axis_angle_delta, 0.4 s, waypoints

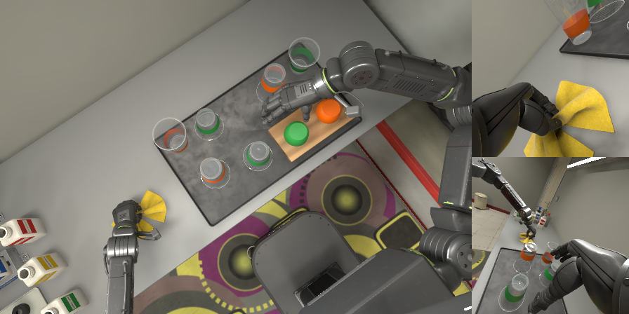R 505 -108 272, -13 29 -95, 50 84 19, 81, tips 13 -10 103, 18 89 104, 3 90 105, -11 90 102, -24 88 86. L 569 359 20, 0 0 -100, -97 23 0, 4, tips 14 -26 105, 19 -43 106, 3 -43 106, -10 -38 102, -24 -74 92. Base. Camera 388 95 1025, 14 -7 -99, -57 -82 -2

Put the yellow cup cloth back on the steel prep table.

right position: -0.7 7.2 5.0; rotation: -0.64 -0.39 0.66 24.7; index: 0.0 0.0 0.0
left position: -0.1 0.1 0.0; rotation: -0.88 -0.44 -0.19 0.1; gripper: 0.0; thumb: 0.1 -2.7 -1.1; index: -0.4 1.6 -0.7; middle: 0.1 0.7 -0.4; ring: 0.0 0.0 0.0; little: 0.0 -0.1 -0.1
base: 0.0 0.0 0.0
